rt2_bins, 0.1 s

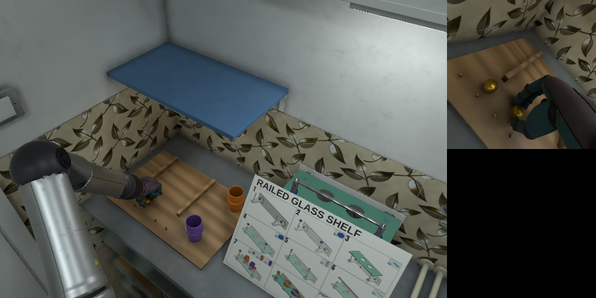R 483 377 884, 0 0 -100, 96 30 0, 20, tips 15 28 125, 25 63 126, 6 64 125, -10 40 66, -21 39 60. Base. Camera 24 -288 1834, 59 44 -68, 60 -80 0

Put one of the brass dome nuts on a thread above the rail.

0 128 128 128 128 128 128 239 128 130 128 128 126 128 128 128 128 128 128 128 128 128 128 128 128 128
